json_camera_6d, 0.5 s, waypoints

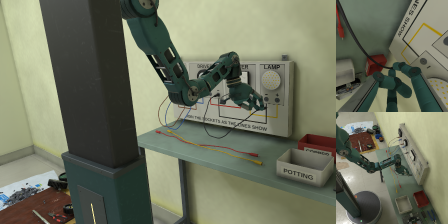R 378 -14 1196, 74 56 37, 49 -83 26, 17, tips 0 29 105, 9 5 154, -9 5 154. Base. Camera 1357, -9 -96 -26
{"arm": {"position": [0.378, -0.014, 1.196], "rotation": [-0.454, 0.012, 0.891, 0.494, -0.829, 0.262], "gripper": 0.017, "thumb": [0.000, 0.029, 0.105], "index": [0.009, 0.005, 0.154], "middle": [-0.009, 0.005, 0.154]}, "base": [0.000, 0.000, 0.000]}

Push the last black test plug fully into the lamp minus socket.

{"arm": {"position": [0.385, -0.041, 1.224], "rotation": [-0.668, 0.131, 0.733, 0.320, -0.838, 0.442], "gripper": 0.018, "thumb": [0.000, 0.029, 0.105], "index": [-0.011, -0.006, 0.141], "middle": [0.010, -0.006, 0.141]}, "base": [0.000, 0.000, 0.000]}
